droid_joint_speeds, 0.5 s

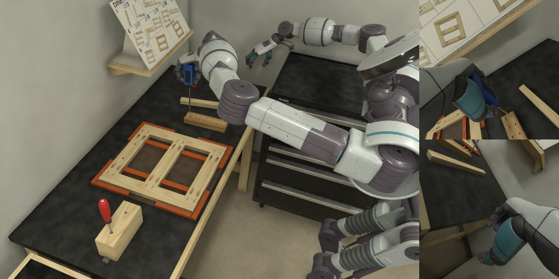R joints 103 82 -88 72 127 -45 -72, 709 -736 82, 22 -12 -97, 76 64 9, 65, tips 21 15 153, 30 100 155, 6 100 155. L joints 125 0 -98 64 65 -70 72, 898 -226 229, 3 -2 -100, -100 -1 -3, 35, tips 20 -30 153, 29 -86 155, 7 -85 153. Torso joints 443. Base. Camera 283 1099 1154, 27 -70 -66, -92 -38 3

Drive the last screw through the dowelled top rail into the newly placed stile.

[0.00, 0.00, 0.00, -0.01, 0.00, 0.00, 0.00, 0.45, 0.000, 0.000, 0.000, 0.000, 0.000, 0.000, 0.000, 0.000, 0.000, -0.01, 0.00, 0.00, 0.01, -0.02, 0.00, 0.02, 0.83, 0.000, 0.000, 0.000, 0.000, 0.000, 0.000, 0.000, 0.000, 0.000, 0.000, 0.000, 0.000, 0.000]
